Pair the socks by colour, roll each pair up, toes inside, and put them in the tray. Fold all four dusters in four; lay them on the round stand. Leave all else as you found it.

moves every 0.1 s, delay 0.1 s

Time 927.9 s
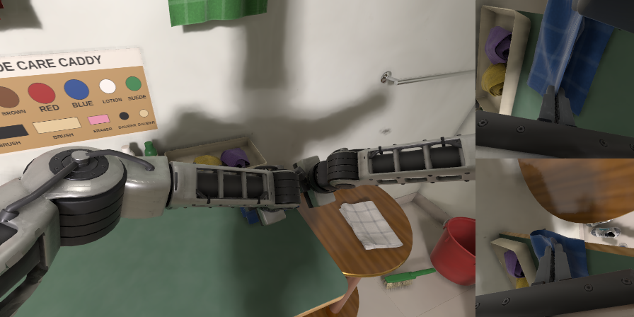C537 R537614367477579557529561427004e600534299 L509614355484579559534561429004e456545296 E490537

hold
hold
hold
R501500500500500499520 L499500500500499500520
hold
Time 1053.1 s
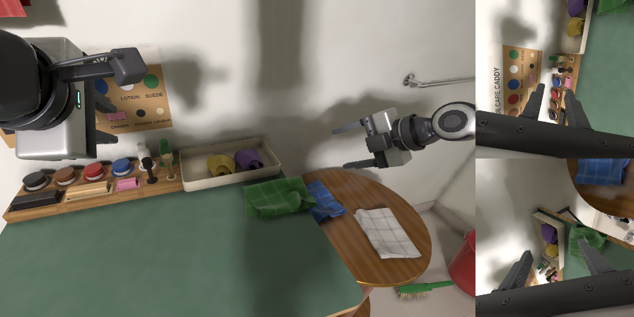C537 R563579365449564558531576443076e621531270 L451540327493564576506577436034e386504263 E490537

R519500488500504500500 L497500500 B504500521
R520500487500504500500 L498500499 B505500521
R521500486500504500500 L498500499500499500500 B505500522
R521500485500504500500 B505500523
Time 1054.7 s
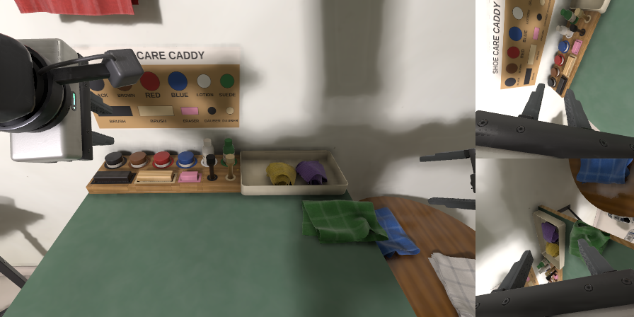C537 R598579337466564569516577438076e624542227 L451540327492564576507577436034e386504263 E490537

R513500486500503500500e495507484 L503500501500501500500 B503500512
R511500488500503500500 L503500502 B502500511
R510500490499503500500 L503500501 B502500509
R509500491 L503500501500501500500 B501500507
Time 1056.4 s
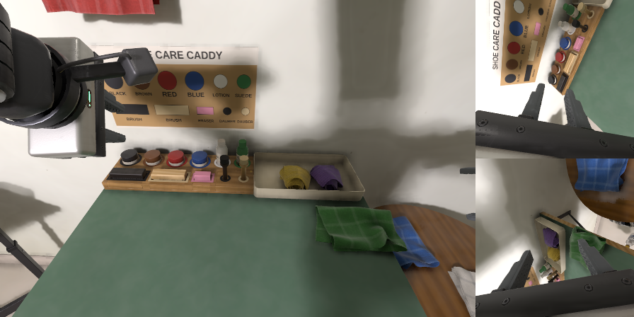C537 R609579329474563573510577437076e621544217 L454540328494564576505577436034e388504266 E490537

R525497518506509496500e504491509
R530494521508511495500e504491508
R534492523510511495500e504493511
R537489525512511494500e504492511
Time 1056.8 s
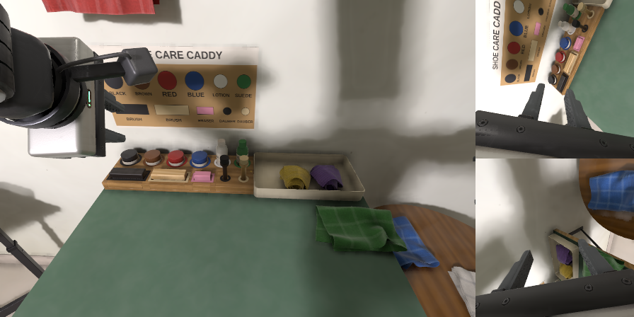C537 R621577337489556582507583444076e623542220 L454540328494564576505577436034e388504266 E490537

R537485526514510493500e505489515
R534481527517508492500e505488517
R530479526518506492500e504492517
R524476525519502492500e503493518
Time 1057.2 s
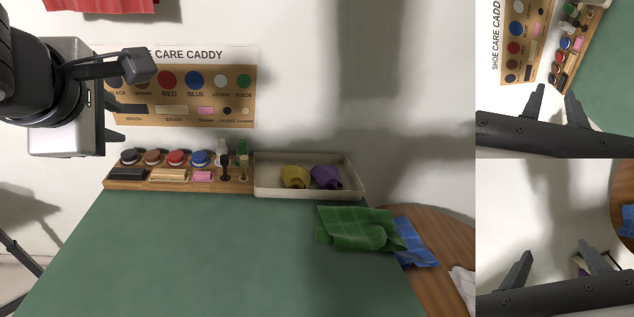C537 R636570349505537593510592463076e625538226 L454540328494564576505577436034e388504266 E490537

R516476523519498492500e503493521
R507477521519494493500e502494520
R496480518518489493500e502496522
R486484514516484494500e501497522
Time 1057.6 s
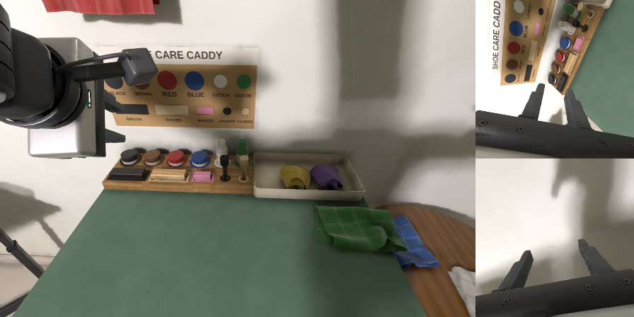C537 R640559359500506600523597494076e626534237 L454541328494564576505577436034e388504266 E490537

R476491510513480495500
R469499505509477496500
R464507498505474497500
R462513492502472498500
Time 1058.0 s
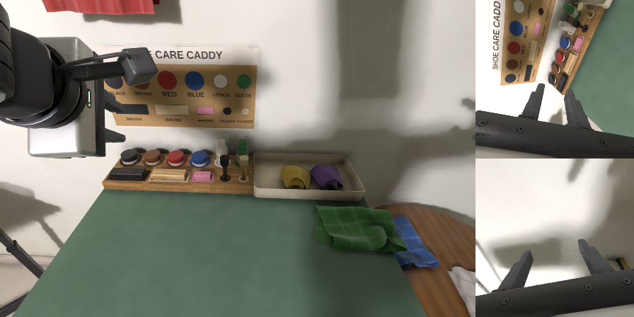C537 R630558362471493596527595515076e627533245 L454540328494564576505577436034e388504266 E490537

R462519486498472499500
R464524480494472500500
R468526476491472500500
R472527473489474501500
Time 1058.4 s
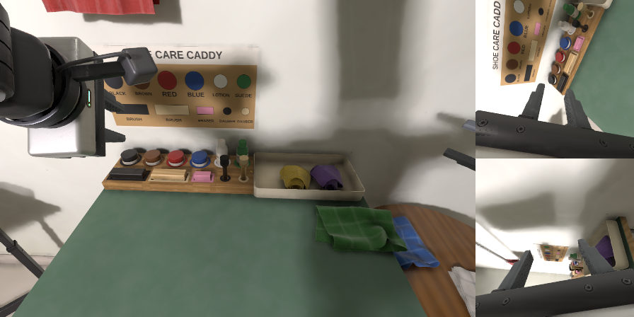C537 R614567355434498576520596520076e626534254 L454540328494564576505577436034e388504266 E490537

R477526471488476501500
R482524471488479500500
R486521473488481500500
R490517476489484500500
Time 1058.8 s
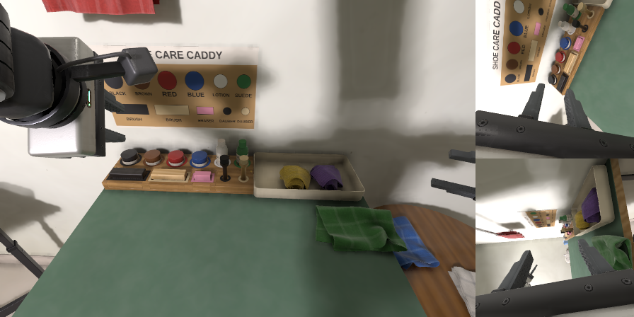C537 R605578343413509549514599508076e624536260 L454540328494564576505577436034e388504266 E490537

R493513480490488500500
R495510484492491500500
R497506489495494500500
R499503495497497500500
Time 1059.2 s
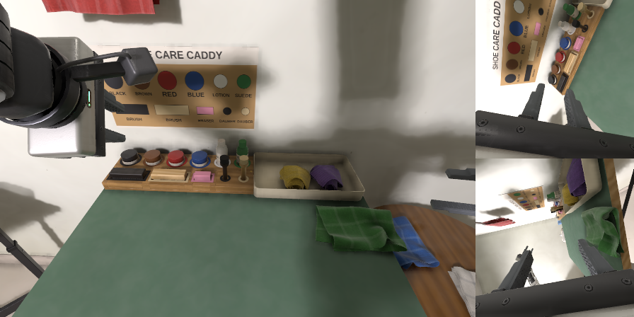C537 R602583335406514531514599497076e623538264 L454540328494564576505577436034e388504266 E490537

R500501498
hold
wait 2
R500503501 L500503500
R500508500e500510501 L500509500e500509500
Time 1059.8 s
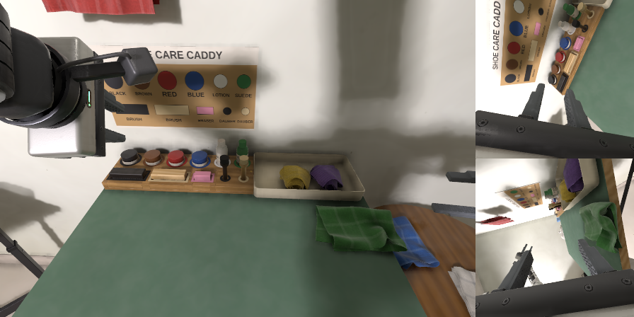C537 R602584334406514530514599496076e623538264 L454540328494564576505577436034e388504266 E490537

R500516500e500518500 L500516500e500517500
R500522500e500522501 L500521500e500521500
R500526500e498523504 L500525500e500522501
R500522500e499521503 L500523500e500521501
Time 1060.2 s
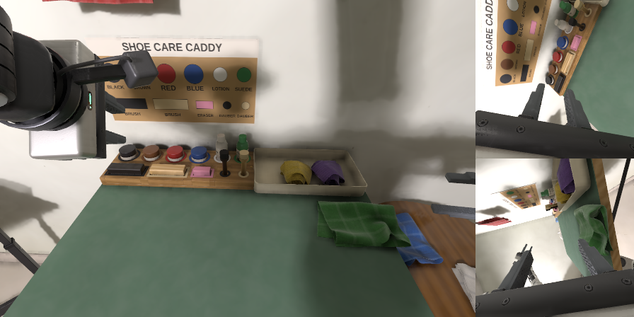C537 R602585334406514530514599495076e623539265 L454541328494564576505577436034e388504266 E490537

R500519500e500519501 L500519500e500519500
R500518500e500519500 L500519500e500519500
R500518500e500520500 L500519500e500519500
R500518500e500519501 L500519500e500518500
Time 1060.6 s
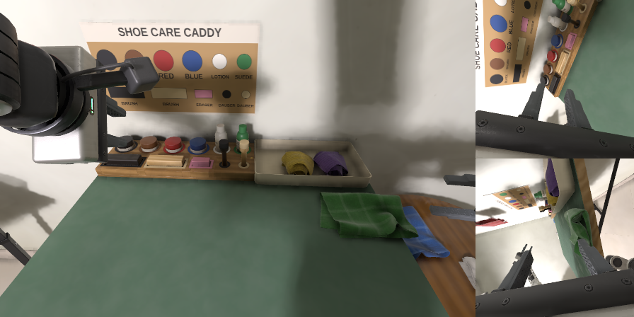C537 R602586334406514530513599496076e623539265 L454542328494564576505577436034e388505266 E490537

R500517500e500518501 L500517500e500517500
R500516500e500517500 L500516500e500517500
R500516500500500500500e500517500 L500516500e500517500
R500517500e500517501 L500517500e500517500
